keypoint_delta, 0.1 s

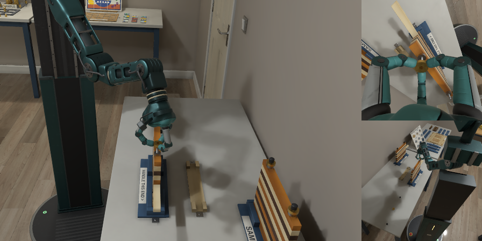R -34 617 899, -1 100 0, -51 0 86, 22, tips 0 -20 136, 17 10 136, -16 9 136. Base. Camera 864, 3 50 87, 100 -6 0

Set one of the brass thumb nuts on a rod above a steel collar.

R500505500491500513507500487t500504498i496494497m504495497 B500500500
